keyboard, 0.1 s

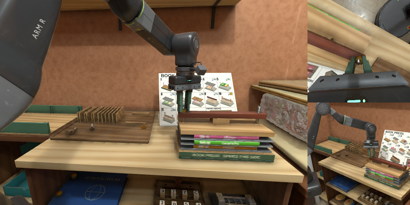R 111 162 552, 0 100 1, -90 0 -44, 21. Base. Camera 1118, 0 24 97, 100 0 0

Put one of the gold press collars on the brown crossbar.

> z13
